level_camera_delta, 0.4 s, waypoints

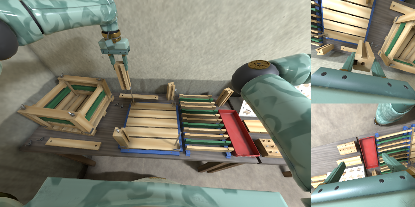R 527 291 166, 0 100 0, -100 0 5, 110. L -171 280 461, 0 100 -1, -100 0 6, 44. Base. Camera 1439, 0 77 64, 100 0 0

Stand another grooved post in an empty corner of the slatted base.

R500500500500500500500 L514509522501499500490 B500500500
